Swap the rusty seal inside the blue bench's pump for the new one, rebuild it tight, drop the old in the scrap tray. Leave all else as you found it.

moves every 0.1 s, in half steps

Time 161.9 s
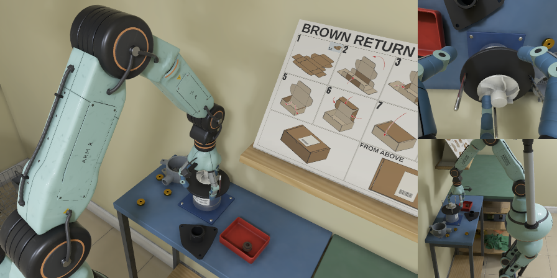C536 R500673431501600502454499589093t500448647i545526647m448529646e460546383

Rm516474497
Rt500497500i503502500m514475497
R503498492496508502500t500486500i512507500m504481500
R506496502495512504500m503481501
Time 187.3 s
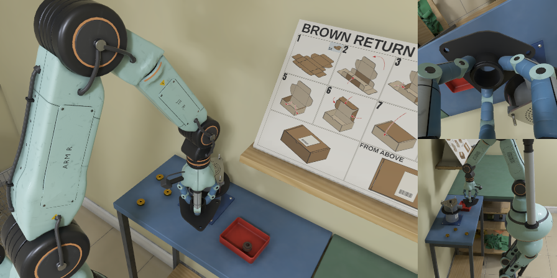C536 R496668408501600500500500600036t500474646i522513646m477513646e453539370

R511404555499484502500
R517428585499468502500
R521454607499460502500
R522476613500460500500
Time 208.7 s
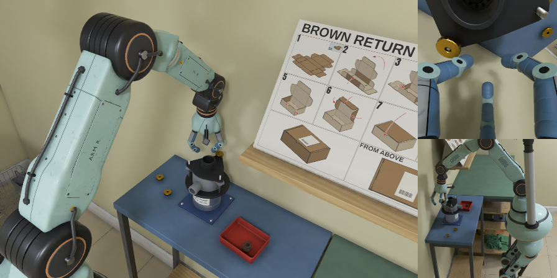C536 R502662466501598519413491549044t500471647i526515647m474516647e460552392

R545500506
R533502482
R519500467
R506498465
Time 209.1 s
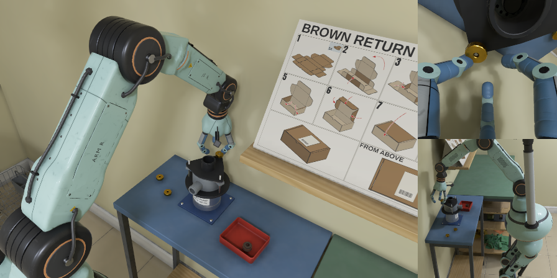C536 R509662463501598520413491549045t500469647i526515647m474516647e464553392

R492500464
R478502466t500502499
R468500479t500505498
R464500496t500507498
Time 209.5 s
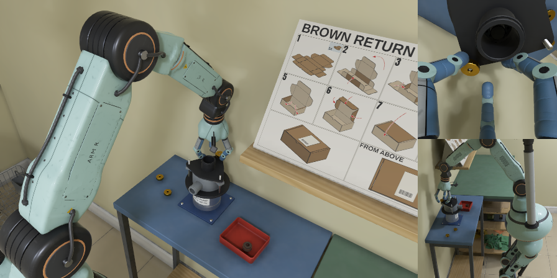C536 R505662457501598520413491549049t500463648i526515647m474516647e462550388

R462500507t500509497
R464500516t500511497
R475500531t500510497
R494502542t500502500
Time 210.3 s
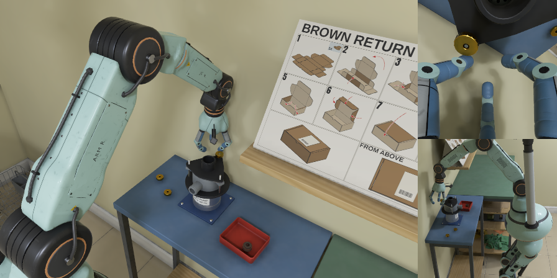C536 R507662466501598519413491549044t500470647i526515647m474516647e463554394

R518498466
R506500465
R492502464
R478502466
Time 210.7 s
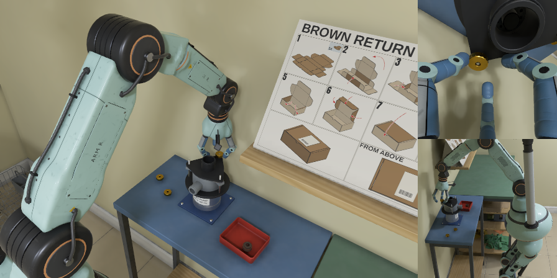C536 R509662459501598520413491549048t500465648i526515647m474516647e463552390

R468500479t500505498
R464500496t500507498
R464500508t500509498
R463500517t500511498
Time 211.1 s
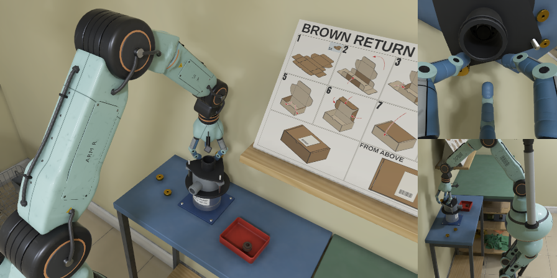C536 R502662457501598519414491550045t500468647i526515647m474516647e460549388

R475500531t500510498
R494502542t500502499
R519502541t500497501
R544500532
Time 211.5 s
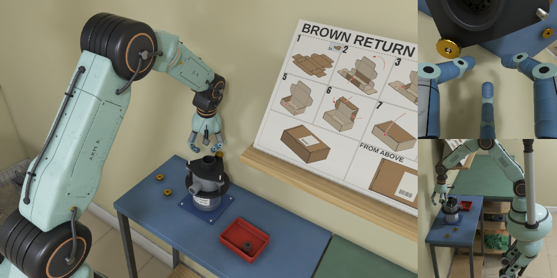C536 R502662466501598519413491549043t500472646i526515647m474516647e460552392

R544500507t500497501
R534500480
R518498466
R506500465
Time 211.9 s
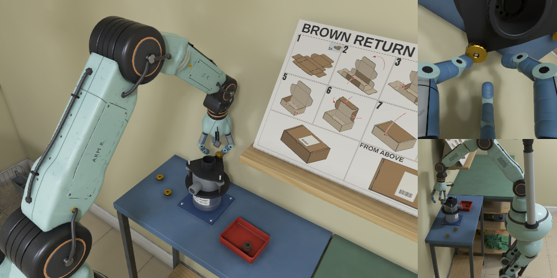C536 R509662463501598520413491549045t500469647i526515647m474516647e464553392

R492502464
R476502468
R467500481
R465500494t500507498
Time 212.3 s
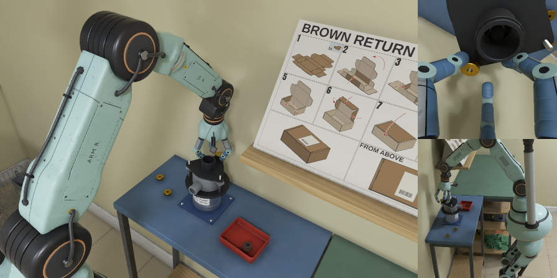C536 R505662457501598520414491549049t500463648i526515647m474516647e462550388

R464500508t500509498
R463500517t500511497
R475500531
R495502541t500502499
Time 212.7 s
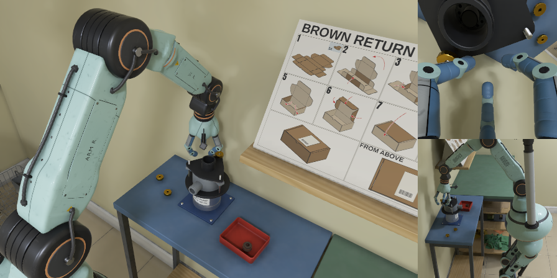C536 R499662462501598519414491550042t500474645i526515647m474516647e459549389

R520502540t500497501
R542500534
R536498519t500497501
R517500507
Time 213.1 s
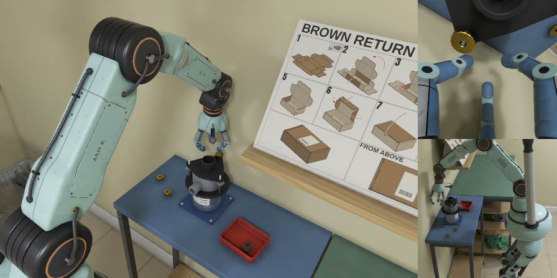C536 R506662467501598519414491549044t500471646i526515647m474516647e463554394

hold
hold
R509500484
R520500470
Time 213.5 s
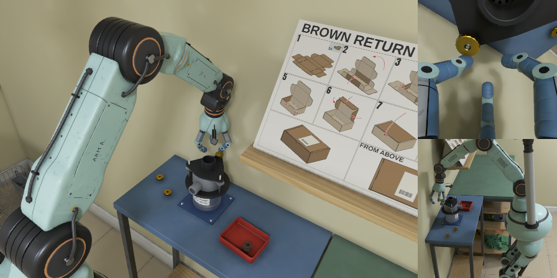C536 R508662465501598519413491549044t500470646i526515647m474516647e463554393

R514500463
R502500464
R487502463
R475500469t500504499
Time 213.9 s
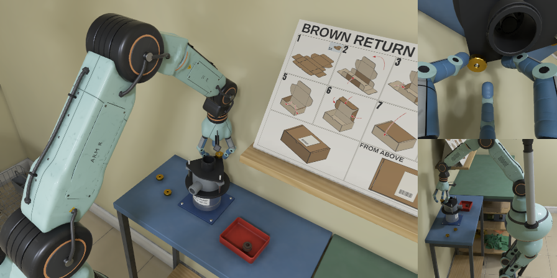C536 R508662458501598520413491549048t500464648i526515647m474516647e463551390

R466500485t500506499
R464500501t500508499
R465500511t500510498
R466500520t500511498
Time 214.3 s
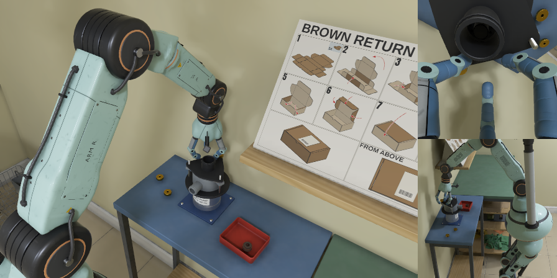C536 R501662458501598519414491550044t500471647i526515647m474516647e460549388

R480502535t500508498
R503502544t500499500
R528500540t500496501
R546500526
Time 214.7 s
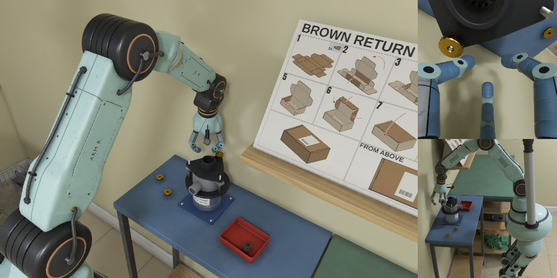C536 R503662466501598519413491549043t500472646i526515647m474516647e461552393

R543500499
R529500477t500499500
R513498465
R502500464
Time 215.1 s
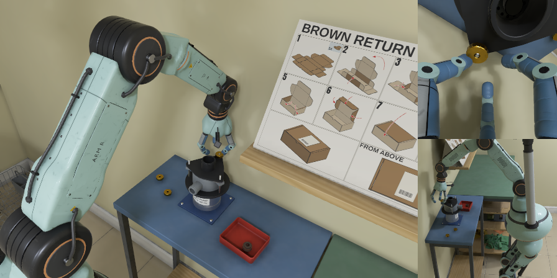C536 R510662462501598520413491549046t500468647i526515647m474516647e464553392

R487502463
R475500469
R466500485t500506499
R464502498t500508498
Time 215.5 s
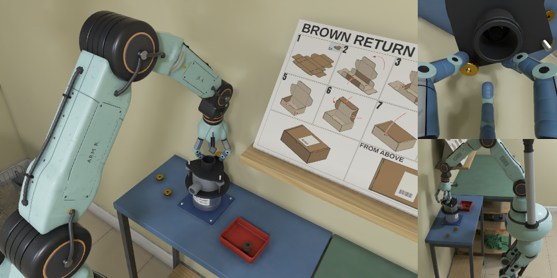C536 R505662457501598519414491550049t500463648i526515647m474516647e461550388

R463502510t500510498
R465500521t500511497
R480500535
R501500543t500499500
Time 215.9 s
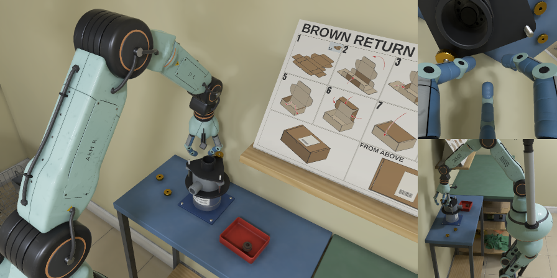C536 R499662462501598519414491549041t500474645i526515647m474516647e459550390

R529500538t500496501
R545500526
R542500501
R528500476
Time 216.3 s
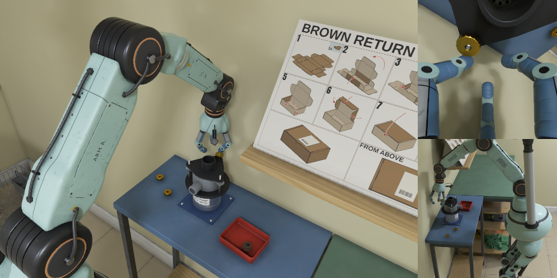C536 R508663465501598519413491549044t500470646i526515647m474516647e463554394

R515500466
R503500465
R487500463
R478500466
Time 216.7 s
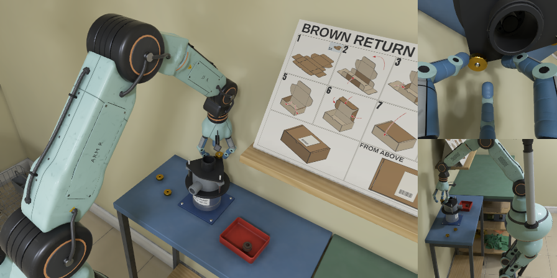C536 R509662458501598520413491549048t500465648i526515647m474516647e463551390

R490500473t500506499
R511502478t500507499
R514500488
R506500495t500501500
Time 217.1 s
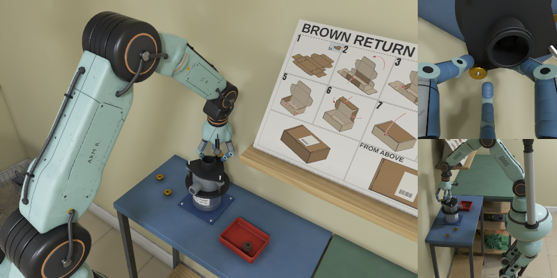C536 R509662455501598519414491550045t500471647i526518647m474516647e463550387

Rt500499500i500497499
Ri500496499
Ri501495499
Ri501494499
R501496498
R501484498i501493499
R498470499
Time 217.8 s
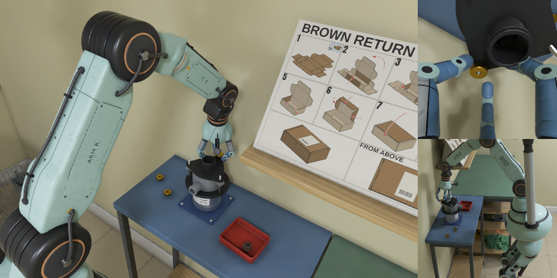C536 R509662455501598519414491550045t500470647i525518646m474516647e462550387

R486460502500504500500i501493500
R469462509497510500500
R439486520493520502500i500499500
R413514531489530505500i499503500
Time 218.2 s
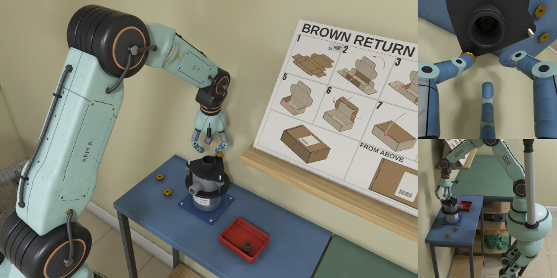C536 R502655457502598517419492558044t500470647i527511646m474516647e457547385

R396528538486538505500i499504500
R384534539486542505500
R384544539486546505500
R391554537486546505500
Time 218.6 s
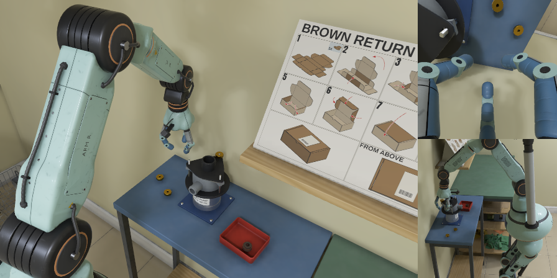C536 R477663465503600506441497580044t500470647i526515646m474516647e451549394

R410572531489536505500
R431590524494526505500
R458598516498514503500
R479592509
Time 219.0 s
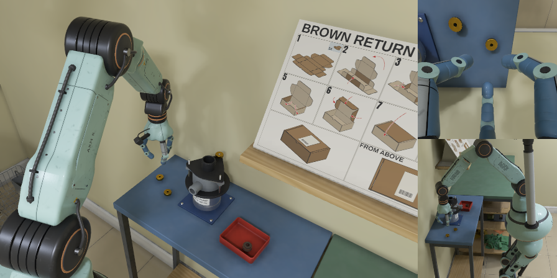C536 R462681470501600500458501591044t500470647i526515646m474516647e448559407

R490568503
R497540500
R501518498
hold
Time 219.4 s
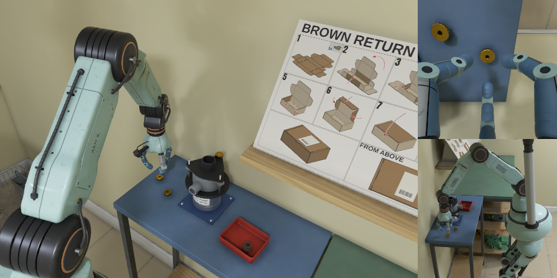C536 R461691471500600500458500591044t500470647i526515646m474516647e448564412

hold
R500500500
R500510500
R500522500
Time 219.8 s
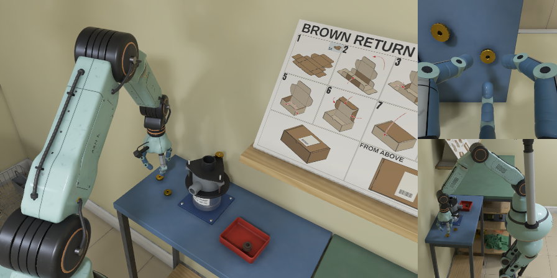C536 R461692471500600500458500591044t500470647i526515646m474516647e449565413

R500536503
R500546503
R500540500
R500528500
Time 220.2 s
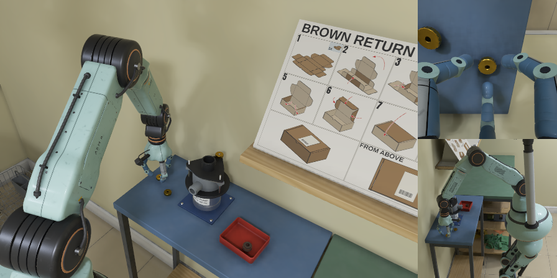C536 R461701471500600500458500591044t500470647i526515646m474516647e450570417

hold
R500504500
hold
hold
Rt500505500i496498500m505497499
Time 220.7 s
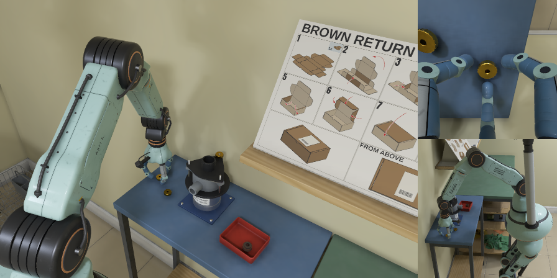C536 R461703471500600500458500591044t500470647i526515646m474515647e450571417

hold
Rt500505500m505497500
Rt500505500i496498500m504497500
Rt500505500i496498500m504497500
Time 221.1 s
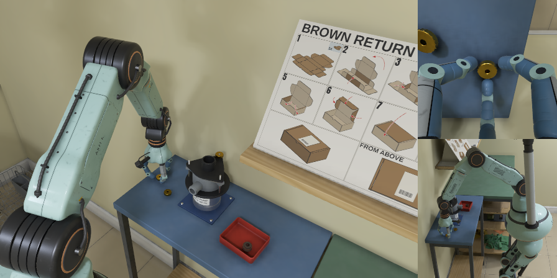C536 R461703471500600500458500591033t500476647i522513646m479512647e450571417

Rt500505500i496498500m504497500
Rt500505500i496498500m504498500
Rt500505500i496498500m504498500
Rt500503500i496497500m504498500
Rt500502499i498498499m503498499
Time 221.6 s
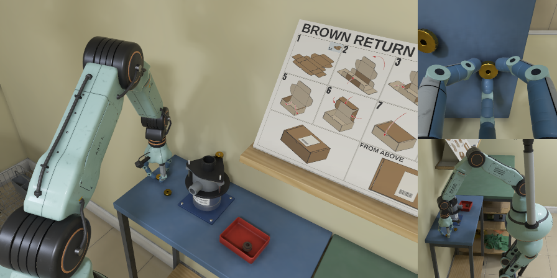C536 R461703471500600500458500591023t500482647i517510647m483510647e450571417

Rt500506497i494496496m507496496
Rt500510495i489493494m511493493
R500498500t500510495i488493493m512493493
R500488500i488493494
